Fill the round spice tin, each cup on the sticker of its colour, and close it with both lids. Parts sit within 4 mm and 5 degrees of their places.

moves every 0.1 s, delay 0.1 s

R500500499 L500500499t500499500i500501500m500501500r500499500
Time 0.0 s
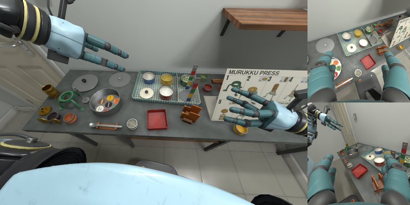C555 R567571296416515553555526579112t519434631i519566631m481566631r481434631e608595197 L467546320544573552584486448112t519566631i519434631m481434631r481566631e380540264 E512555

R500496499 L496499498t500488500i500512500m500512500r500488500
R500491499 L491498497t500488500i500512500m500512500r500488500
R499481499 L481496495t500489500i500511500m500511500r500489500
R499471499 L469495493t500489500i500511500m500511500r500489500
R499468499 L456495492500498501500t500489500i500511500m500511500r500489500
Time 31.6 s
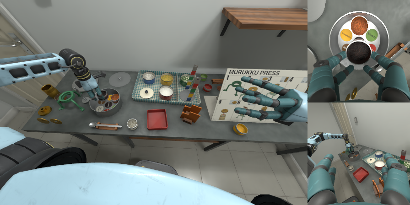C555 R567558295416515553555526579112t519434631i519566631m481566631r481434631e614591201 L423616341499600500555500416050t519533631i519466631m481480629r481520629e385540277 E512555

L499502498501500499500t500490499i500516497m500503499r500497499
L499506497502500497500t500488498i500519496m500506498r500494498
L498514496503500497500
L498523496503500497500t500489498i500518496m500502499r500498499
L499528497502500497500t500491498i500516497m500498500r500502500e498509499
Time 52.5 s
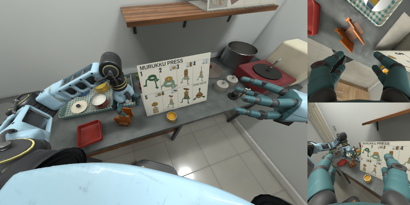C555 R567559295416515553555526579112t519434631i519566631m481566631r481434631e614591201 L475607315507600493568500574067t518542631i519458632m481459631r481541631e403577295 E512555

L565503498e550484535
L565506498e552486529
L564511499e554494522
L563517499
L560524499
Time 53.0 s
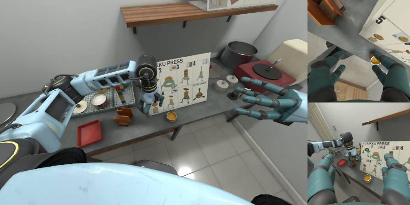C555 R567559295416515553555526579112t519434631i519566631m481566631r481434631e613591201 L503609315506600493568501573067t518542631i519458632m481459631r481541631e426572310 E512555

L557529499
L550531498
L543529498
L532523499
L521516499
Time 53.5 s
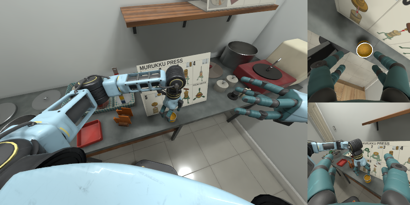C555 R567559295416515553555526579112t519434631i519566631m481566631r481434631e613591201 L527620314506600493568501573067t518542631i519458632m481459631r481541631e447575312 E512555

L511510499
hold
hold
hold
hold
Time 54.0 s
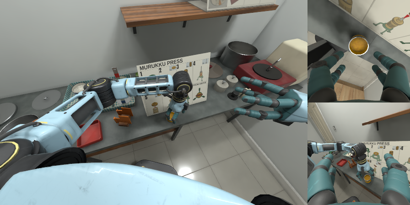C555 R567559295416515553555526579112t519434631i519566631m481566631r481434631e613591201 L533625314507599493568500574067t518542631i519458632m481459631r481541631e453577311 E512555

hold
hold
L498499500
hold
L498499500
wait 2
L499504499
L499510499
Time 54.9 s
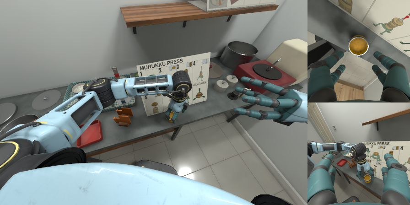C555 R567559295416515553555526579112t519434631i519566631m481566631r481434631e613591201 L533625314508599493568500574067t518542631i519458632m481459631r481541631e452577311 E512555

L499518499
L498523499
L498522499
L499518499
L499511499
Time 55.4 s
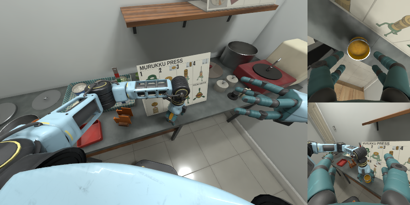C555 R567559295416515553555526579112t519434631i519566631m481566631r481434631e613591201 L532632314508599493568500574067t518542631i519458632m481459631r481541631e452579310 E512555

L499505499
hold
Lt500494500i500505500m500506500r500494500
Lt500488500i500511500m500512500r500488500
Li500511500
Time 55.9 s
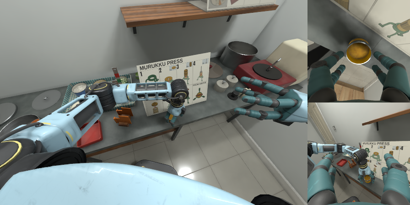C555 R567559295416515553555526579112t519434631i519566631m481566631r481434631e613591201 L532635314508599493568500574065t518540631i519459632m481459631r481541631e452580309 E512555

Lt500498500i500503500m500504500r500496500
Lt500497499i500507499m500506499r500494499
Lt500492498i500514497m500511498r500489498
Lt500490498i500516497m500513497r500487497
Lt500487498i500520496m500514497r500486497
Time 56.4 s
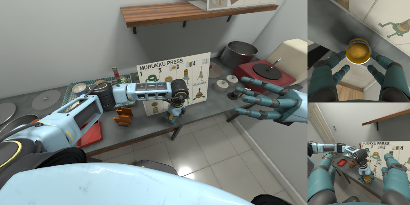C555 R567559295416515553555526579112t519434631i519566631m481566631r481434631e613591201 L532635314508599493568500574051t518533631i519465631m481472630r481528630e452580309 E512555

Lt500486498i500520496m500510498r500490498
hold
Lt500488498i500518497m500501500r500499500
Lt500491499i500514498m500495502r500505502
Lt500493499i500511498m500492502r500508502
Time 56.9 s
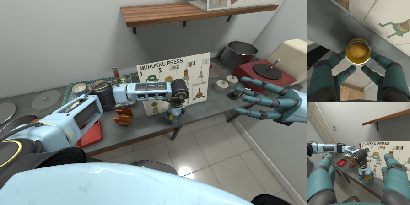C555 R567559295416515553555526579112t519434631i519566631m481566631r481434631e613591201 L532635314508599493568500574050t518532631i519466631m481486628r481514628e452580309 E512555

Lt500494499i500510498m500492502r500508502 E508497
E530490
E563478
Li500511499r500501500 E597466
E624457
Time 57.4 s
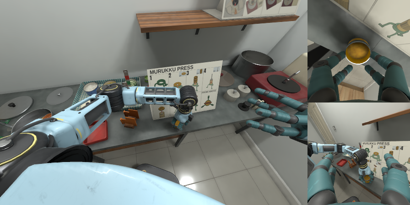C552 R576560284425514565566526571112t519434631i519566631m481566631r481434631e608592185 L544636308507599492578500563051t518532631i519465631m481477630r481523630e464581315 E520552

E638452
E637453
E620459
E589469
E552482
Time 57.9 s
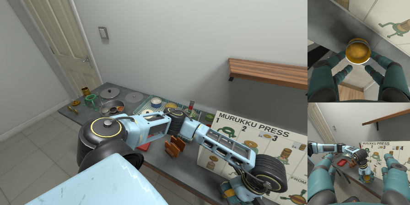C539 R594565224482515597596526514112t519434631i519566631m481566631r481434631e556597127 L584641262500599490600500500051t518532631i519465631m481477630r481523630e526586318 E559539

hold
hold
hold
hold
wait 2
L499494501t500492499i500513498m500502499r500498499
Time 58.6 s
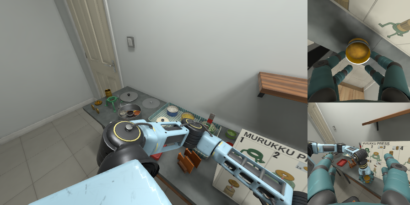C536 R592566213494515599597526502112t519434631i519566631m481566631r481434631e543598120 L588642251499599490599500488051t518532631i519465631m481477630r481523630e537587314 E566536

L497487502500499500500t500488498i500519497m500508498r500492498
L490478509500495500500t500487497i500521495m500510497r500491497
L481471517500491500500i500521496m500507498r500493498
L473463527500486500500t500490498i500518497m500501500r500499500
L469458534500482500500t500492499i500514498m500495502r500505502
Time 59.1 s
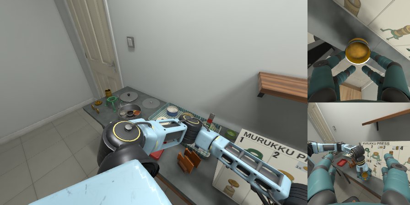C536 R592566213494514599596526502112t519434631i519566631m481566631r481434631e543598120 L584634255500599490600500494050t518531631i519465631m481485628r481515627e536586318 E566536

L469456541500480501500t500494499i500511498m500492502r500508502
L471457545500479501500t500495500i500509499m500491502r500508502
L476459549500479501500t500496499i500508499r500507501
L479460552500478501500t500493499i500513498m500499500r500501500
L481462554500477501500t500489498i500518497m500507498r500493498
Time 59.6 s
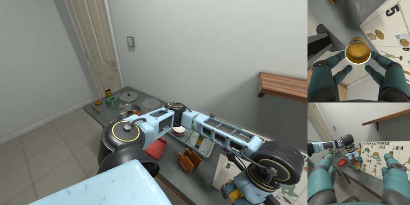C536 R593566212494514599597526502112t519434631i519566631m481566631r481434631e543598120 L573616273504599489597499524051t518532631i519465631m481476630r481524630e525580334 E566536

L480465556500477501500t500487498i500521496m500510497r500490497e461474530
L478471556500477501500r500491498e455474529
L474477555500477501500t500488498i500519496m500504499r500496499
L470485554500476501500t500491498i500516497m500498501r500502501
L466492552500477501500t500493499i500512498m500493502r500507502
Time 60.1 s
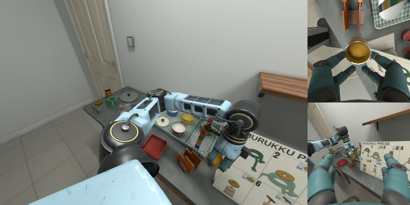C536 R593566212494514599597526502112t519434631i519566631m481566631r481434631e543598120 L565604296507599490584500555050t518531631i519465631m481485627r481514627e507571347 E566536

L464498551501477501500t500494499i500510498m500492502r500509502
L461503549501477501500t500495500i500508499m500492502r500508502
L460507548500478501500t500494500i500510499m500497501r500503501
L460508547500478501500t500491499i500515498m500503500r500497500
L460508547500478501500t500488497i500520496m500509497r500491497
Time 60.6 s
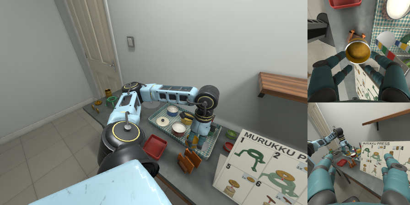C536 R593566212494515599597526502112t519434631i519566631m481566631r481434631e543598120 L550604317509599493561500579051t518532631i519465631m481477630r481523630e479565352 E566536

L460507547501478501500m500508498r500492498
L460507547501478501500t500491498i500516497m500502499r500498499
L460507546501478501500t500493499i500513498m500496501r500504501
L460508546501478500500t500495500i500510499m500493502r500507502
L460508546500478500500t500496500i500509499m500492502r500508502
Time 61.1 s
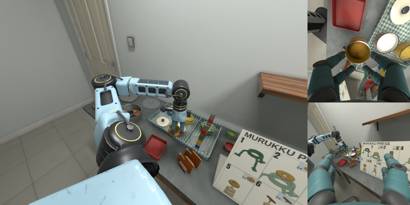C536 R593566212494515599597526502112t519434631i519566631m481566631r481434631e543598120 L533608338510599496532501595050t518531631i519465631m481482629r481518629e453553345 E566536

L460508546500478500500t500495499m500495501r500504501
L460507547501478501500t500492499i500513499m500501500r500499500
L460507547501478501500t500489498i500517497m500507498r500493498e480489481
L460507547501478501500t500487497i500520496m500510497r500490497e484492484
L461508546501478500500t500488497i500519496m500507498r500493498e488494487
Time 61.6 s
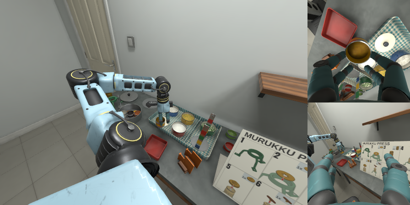C536 R593566213494515599597526502112t519434631i519566631m481566631r481434631e544598120 L517611358511599499500501600050t518532631i519466631m481480629r481520629e440545335 E566536

L461508546501478500500t500491498i500516497m500501500r500499500e491495490
L461508546501478500500t500493499i500513498m500495502r500505502e494497493
L460507546500478501500t500495499i500510498m500492502r500508502e497500497
L461507546500478501500t500496500i500508499m500492502r500508502
L461507546501478501500m500494501r500507501
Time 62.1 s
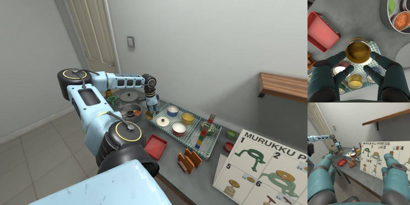C536 R593566212494515599597526502112t519434631i519566631m481566631r481434631e544598120 L500615378510599502468501595050t518532631i519465631m481479630r481520629e436543330 E566536

L461508546501478501500t500493499i500512498m500500499r500501500
L461508546501478501500t500489498i500517497m500507498r500493498
L462508546501478501500t500487497i500520496m500510497r500489497
L462508546501478501500i500521496m500509498
L462508546501478500500t500489498i500518496m500503499r500496499e513514515
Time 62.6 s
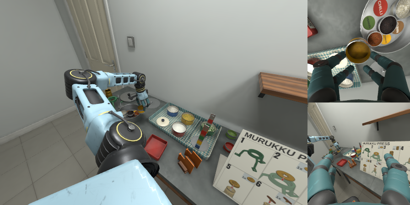C536 R593566212495515599597526502112t519434631i519566631m481566631r481434631e544598120 L483619398508600505439501579049t518531631i519466631m481483628r481517628e438544332 E566536

L462508546501478500500t500492499i500515498m500497501r500503501
L465507543501480500500t500494499i500512498m500493502r500507502
L469506538501482501500t500495500i500510499m500492503r500509503
L477505528501486501500t500496500i500508499m500492502r500508502
L485503519501490501500t500494500i500510499m500497501r500503501
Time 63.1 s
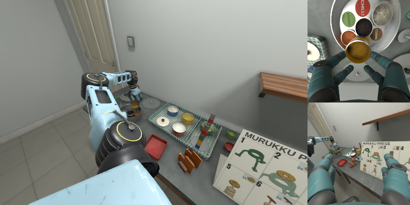C536 R593565212495515599597526501112t519434631i519566631m481566631r481434631e544598120 L468622417507599508418501558050t518532631i519466631m481479630r481521630e445550339 E566536

L493501510t500491498i500513498m500502499r500498499
Lt500488498i500517497m500508498r500492498
Lt500489498m500507498r500493498
Lt500491498i500516497m500503499r500497499
Lt500493499i500513498m500498501r500502501
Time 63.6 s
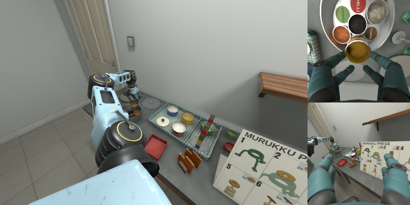C536 R593565212495515599597526501112t519434631i519566631m481566631r481434631e544598120 L465622421505599509415500552049t518531631i519466631m481483629r481518629e449553342 E566536

Lt500494499i500510498m500494501r500506501
Lt500495499i500508499m500493501r500507501
L500499498t500496499i500507499m500494501r500506501
L501499497t500494499i500511498m500499500r500501500
Lt500491499i500516498m500505499r500495499
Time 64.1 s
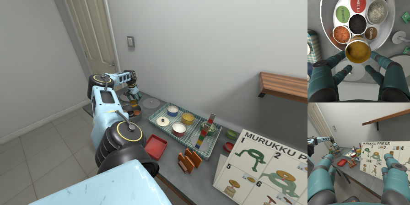C536 R593565212494515599597526501112t519434631i519566631m481566631r481434631e544598120 L465623421505599509415500552050t518532631i519465631m481476630r481524630e449553342 E566536

Lt500487498i500521496m500510497r500489497
Lm500510498
Lt500488498i500519497m500505499r500495499
Lt500491499i500515498m500498501r500502501
Lt500493499i500512498m500493502r500507502
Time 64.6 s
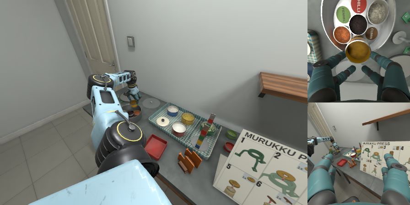C536 R593565212495515599597526501112t519434631i519566631m481566631r481434631e544598120 L465623421505599509415500552049t518531631i519466631m481485628r481515628e448553342 E566536

L500499499499499500500t500495499i500509499m500491502r500509502
L500501500498499501500t500496499i500507499m500491502r500509502
L500505501497498502500
L501510501497497502500t500493499i500511498m500501500r500500501
L501513502497496502500t500490498i500517497m500507498r500493498
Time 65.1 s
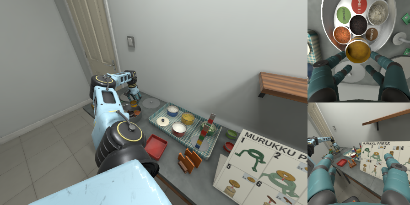C536 R593565212495515599597526501112t519434631i519566631m481566631r481434631e544598120 L465624421504600506414500551050t518532631i519465631m481475630r481525630e450554343 E566536

L502513503t500487498i500520496m500512497r500488497
L502513502i500520496m500509497
L501513501t500488498i500519497m500504499r500496499
L500514499t500491499i500515498m500497501r500503501
L500516499t500493499i500512498m500493502r500507502
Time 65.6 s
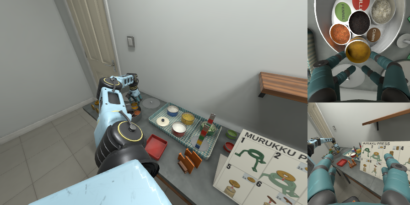C536 R593565212495515599597526501112t519434631i519566631m481566631r481434631e544598120 L466630422503600504412500548049t518531631i519466631m481485628r481515628e455557346 E566536

L499518499t500494499i500510499m500492502r500508502
L499519499t500495500i500508499m500493502r500507502
L499519499m500494501r500506501
L500516499t500494499i500510498m500498500r500502500
L500511499t500497500i500505500m500501500r500499500
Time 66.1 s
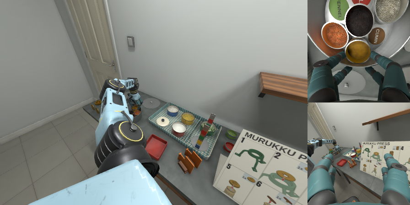C536 R593565212495515599597526501112t519434631i519566631m481566631r481434631e544598120 L466638422503600504412500548050t518532632i519465631m481476630r481524630e458560347 E566536

L500506498t500500499i500499500
Lt500502500i500498500m500499500r500501500
Lt500504500i500496500m500496500r500504500
Lt500507500i500494500m500488500r500512500
Lt500505500i500495500m500489501r500512501
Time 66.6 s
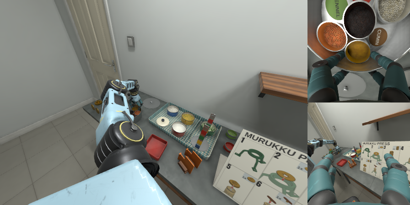C536 R593565212494515599597526502112t519434631i519566631m481566631r481434631e544598120 L466641422502600504413500548056t518535631i519462631m481474630r481526630e459561347 E566536

Lt500501500i500500499m500491501
Li500503500
Lm500497500
hold
Lr500501500
hold
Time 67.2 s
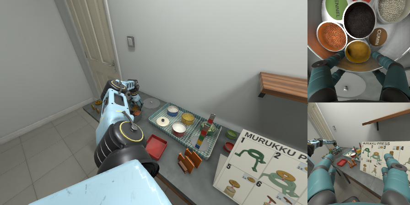C536 R593565212494515599597526502112t519434631i519566631m481566631r481434631e544598120 L466641422502600504413500548059t518537631i519462631m481463631r481536631e459561347 E566536

hold
L500493499
L500486499
L500474499500501500500
L502466498500502500500t500504500i500496500m500495500r500505500
L510462494500508500500
L521463488500514499500m500496500
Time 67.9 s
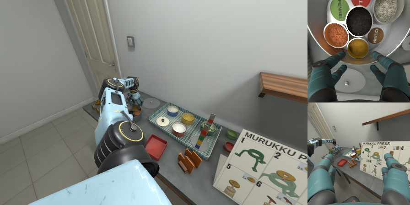C536 R593565212495515599597526501112t519434631i519566631m481566631r481434631e544598120 L466634422502600504413500549060t518538631i519462631m481462631r481537631e456558346 E566536

L533465482501520499500
L540467478501523499500e484489492
L545469476500524500500
L547471475500524499500
L548472475500524499500
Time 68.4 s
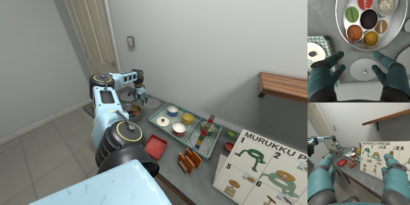C536 R593566213494515599597526502112t519434631i519566631m481566631r481434631e544598120 L479620415504600504429500571066t518541631i519459631m481459631r481541631e449553343 E566536

L548472474500524499500
L549472474500524499500
L548472474500523499500
L548472475499523499500
L548471475499524499500
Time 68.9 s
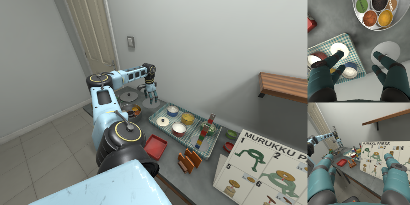C536 R593566213495515599597526501112t519434631i519566631m481566631r481434631e544598120 L500608405505600504458499591066t518541631i519459631m481459631r481541631e450552343 E566536

L548471475499524499500
L548472475500523499500
L543474477500521499500
L538477479500519499500
L528483484500514499500
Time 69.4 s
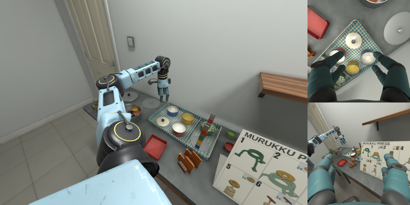C536 R593566212495515599597526501112t519434631i519566631m481566631r481434631e543598120 L520596394507600501491500600066t518541631i519459631m481459631r481541631e458556347 E566536

L519488489500510499500
hold
hold
hold
hold
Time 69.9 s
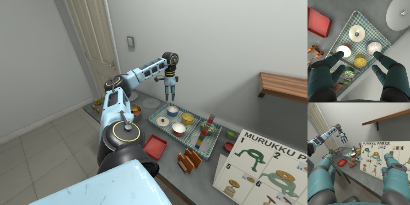C536 R593566212494515599597526502112t519434631i519566631m481566631r481434631e543598120 L528591390508600500506500600066t518541631i519459631m481459631r481541631e463558349 E566536

hold
hold
hold
L499500499
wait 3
B501499500
B508495500
B521488500
B535480501
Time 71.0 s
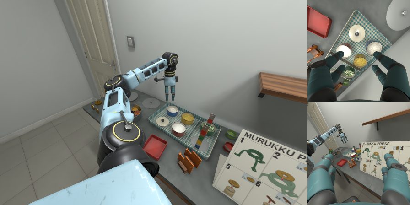C536 R593565212495515599597526501112t519434631i519566631m481566631r481434631e545598120 L529591390508600500505500600066t518541631i519459631m481459631r481541631e464558349 E566536

B542476501
B540476501
B530482500
L494499500500500500500 B515490500
L490498500 B509493500
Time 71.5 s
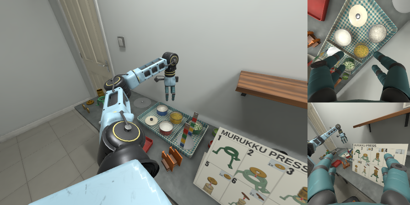C536 R592567213494515599596527502112t519434631i519566631m481566631r481434631e540598120 L528591390507600500505500600066t518541631i519459631m481459631r481541631e460558349 E566536

B515487500
B527478500
B533472500
B532473500
B523481500
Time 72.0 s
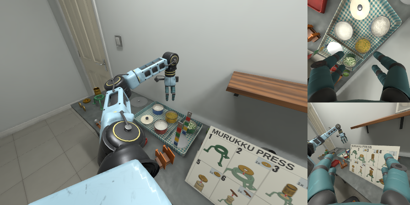C536 R593565212495515599597526501112t519434631i519566631m481566631r481434631e545598119 L529591390508600500505500600066t518541631i519459631m481459631r481541631e465558348 E566536

hold
hold
hold
hold
hold
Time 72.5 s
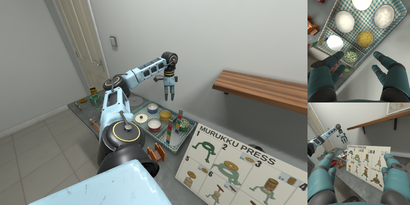C536 R592565212495515599597526502112t519434631i519566631m481566631r481434631e544598119 L528591390508600500505500600066t518541631i519459631m481459631r481541631e464557348 E566536

hold
hold
hold
hold
hold
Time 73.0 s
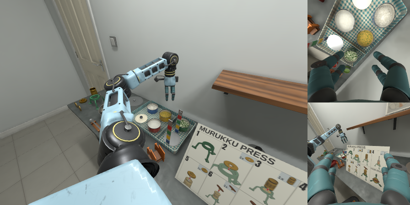C536 R593566212494515599597526502112t519434631i519566631m481566631r481434631e543598120 L528591390507600500505500600066t518541631i519459631m481459631r481541631e463558349 E566536

hold
hold
L503503498500502500500
L507508497500504500500
L517518496500509500500
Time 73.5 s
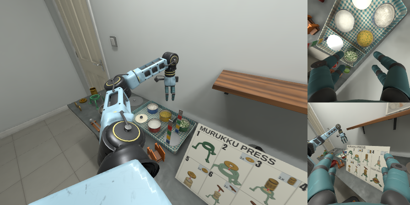C536 R593566212494515599597526502112t519434631i519566631m481566631r481434631e543598120 L529591390507600500506500600066t518541631i519459631m481459631r481541631e463558349 E566536

L527527495500514499500
L536536494500518499500
L542542492500521499500
L545542489500523499500
L546541485501524499500
